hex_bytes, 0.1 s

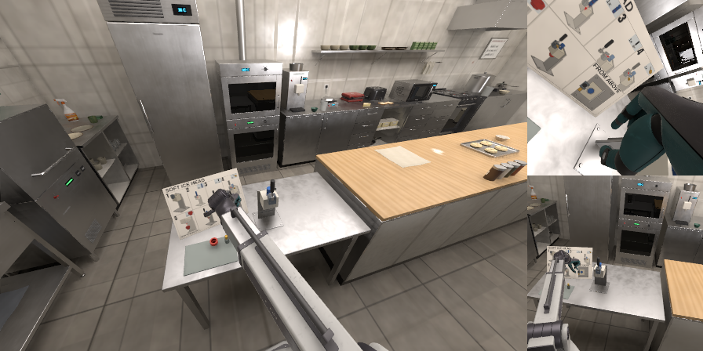R -140 672 606, 35 93 8, -25 1 97, 12, tips 15 26 122, 15 70 123, 6 36 87, -8 32 78, -18 32 70. Base. Camera 876, 0 59 80, 100 0 0

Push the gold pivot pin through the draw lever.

8EB7C688E7C5801764DEC800800800800800800800800800800800800800800800800800800
